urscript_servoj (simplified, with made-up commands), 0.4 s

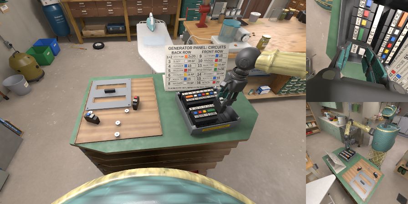R joints 129 67 45 120 -82 -75 -52, 610 -379 1043, 0 1 -100, 99 14 1, 41. Torso joints 720. Base. Head -1 48. Camera 129 -3 1567, 67 -1 -74, -2 -100 0
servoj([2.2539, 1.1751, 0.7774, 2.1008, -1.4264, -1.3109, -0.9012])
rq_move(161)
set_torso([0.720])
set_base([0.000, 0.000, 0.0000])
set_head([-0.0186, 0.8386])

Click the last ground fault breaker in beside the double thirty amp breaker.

servoj([2.2544, 1.1922, 0.7754, 2.0988, -1.4370, -1.3220, -0.9667])
rq_move(185)
set_base([0.000, 0.000, -0.0006])
